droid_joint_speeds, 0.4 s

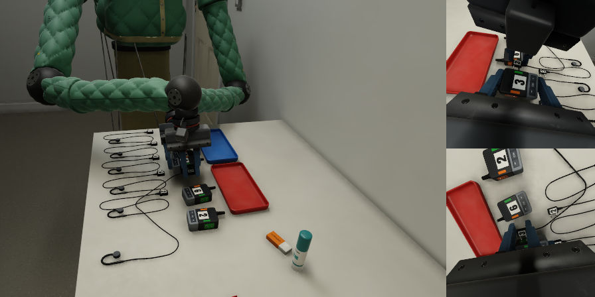R joints 45 17 -50 84 -142 93 54, 871 -28 61, 19 6 -98, -16 -98 -9, 21. L joints 25 14 -47 101 -13 -67 -136, 816 -33 56, 83 -6 -56, -13 -99 -8, 69. Torso joints 768. Camera 1506 -224 521, -79 35 -50, 37 93 7

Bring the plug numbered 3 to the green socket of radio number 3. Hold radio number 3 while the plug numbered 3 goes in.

[-0.03, 0.02, -0.01, 0.06, -0.01, 0.02, 0.03, 1.00, 0.00, 0.00, 0.00, 0.00, 0.00, 0.00, 0.00, 0.46, 0.000]
